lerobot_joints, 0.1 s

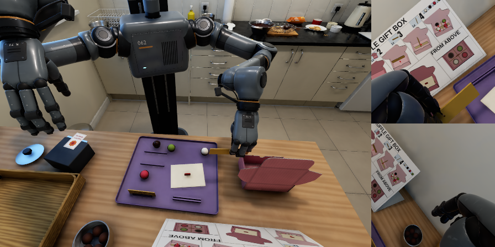R joints 53 78 -13 119 78 -98 46, 538 -280 1240, 0 0 -100, 100 0 0, 96, tips 17 -13 122, 29 106 123, 6 107 125, -18 107 121. L joints 53 62 -47 112 59 -68 39, 623 147 1026, -1 -1 -100, -93 36 0, 0, tips 17 -40 124, 24 -55 125, 6 -54 125, -13 -42 58. Torso joints 656. Camera 884 -89 1481, -66 18 -73, 27 96 -1
{"right_j1.pos": 53.2, "right_j2.pos": 78.2, "right_j3.pos": -13.4, "right_j4.pos": 119.3, "right_j5.pos": 78.2, "right_j6.pos": -98.3, "right_j7.pos": 46.3, "right_grip.pos": 100, "right_thumb_x.pos": 16.8, "right_thumb_y.pos": -12.7, "right_thumb_z.pos": 121.9, "right_index_x.pos": 29.1, "right_index_y.pos": 106.0, "right_index_z.pos": 123.5, "right_middle_x.pos": 5.6, "right_middle_y.pos": 107.0, "right_middle_z.pos": 124.6, "right_ring_x.pos": -18.0, "right_ring_y.pos": 106.8, "right_ring_z.pos": 121.1, "left_j1.pos": 53.3, "left_j2.pos": 61.6, "left_j3.pos": -46.7, "left_j4.pos": 112.1, "left_j5.pos": 59.2, "left_j6.pos": -68.4, "left_j7.pos": 38.6, "left_grip.pos": 0, "left_thumb_x.pos": 16.8, "left_thumb_y.pos": -40.4, "left_thumb_z.pos": 123.9, "left_index_x.pos": 24.2, "left_index_y.pos": -55.3, "left_index_z.pos": 124.7, "left_middle_x.pos": 5.6, "left_middle_y.pos": -53.9, "left_middle_z.pos": 125.2, "left_ring_x.pos": -13.4, "left_ring_y.pos": -41.6, "left_ring_z.pos": 58.4, "t1.pos": 655.6}

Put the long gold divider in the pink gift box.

{"right_j1.pos": 53.2, "right_j2.pos": 78.2, "right_j3.pos": -13.5, "right_j4.pos": 119.3, "right_j5.pos": 78.1, "right_j6.pos": -98.3, "right_j7.pos": 46.2, "right_grip.pos": 100, "right_thumb_x.pos": 16.8, "right_thumb_y.pos": -12.7, "right_thumb_z.pos": 121.9, "right_index_x.pos": 29.1, "right_index_y.pos": 105.9, "right_index_z.pos": 123.5, "right_middle_x.pos": 5.6, "right_middle_y.pos": 107.0, "right_middle_z.pos": 124.6, "right_ring_x.pos": -18.0, "right_ring_y.pos": 106.8, "right_ring_z.pos": 121.1, "left_j1.pos": 49.5, "left_j2.pos": 67.1, "left_j3.pos": -45.1, "left_j4.pos": 109.5, "left_j5.pos": 63.7, "left_j6.pos": -63.5, "left_j7.pos": 32.0, "left_grip.pos": 1, "left_thumb_x.pos": 17.8, "left_thumb_y.pos": -48.6, "left_thumb_z.pos": 121.2, "left_index_x.pos": 24.2, "left_index_y.pos": -51.2, "left_index_z.pos": 124.0, "left_middle_x.pos": 5.6, "left_middle_y.pos": -50.3, "left_middle_z.pos": 123.4, "left_ring_x.pos": -13.2, "left_ring_y.pos": -41.1, "left_ring_z.pos": 59.0, "t1.pos": 655.9}
